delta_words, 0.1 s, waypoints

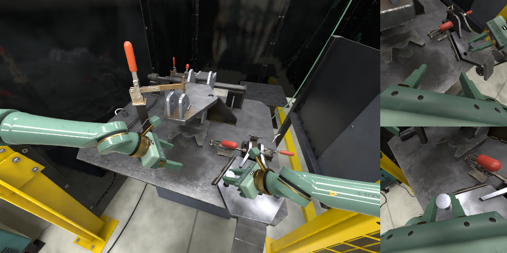R 140 474 273, -51 69 52, 71 -1 71, 31. L -58 407 311, 65 71 28, 40 0 -92, 81. Base. Head 17 41. Camera 564, 0 66 75, 100 0 0

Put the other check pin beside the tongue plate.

R down 2 tipleft 1 close 31 L up 1 tipaway 0 B500500500 E499500
